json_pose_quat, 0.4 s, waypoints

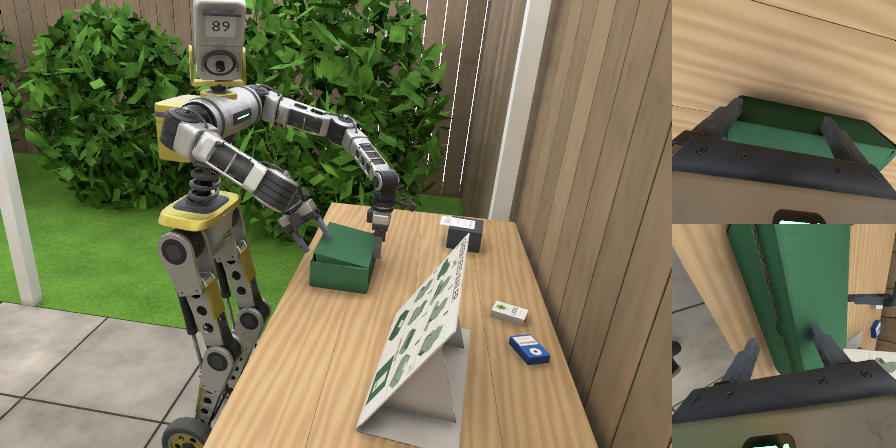R 349 -11 87, 59 5 -81, 80 6 59, 73. L 526 67 72, 0 0 -100, 8 -100 0, 110. Base. Camera 751 -1349 749, -23 89 -39, 96 27 5
{"right": {"position": [0.349, -0.011, 0.087], "rotation": [0.212, 0.644, 0.698, 0.229], "gripper": 0.073}, "left": {"position": [0.526, 0.067, 0.072], "rotation": [0.001, 0.999, 0.038, -0.001], "gripper": 0.110}, "base": [0.000, 0.000, 0.000]}

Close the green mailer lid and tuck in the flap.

{"right": {"position": [0.347, -0.011, 0.068], "rotation": [0.209, 0.645, 0.699, 0.227], "gripper": 0.075}, "left": {"rotation": [0.001, 0.999, 0.034, 0.000]}}
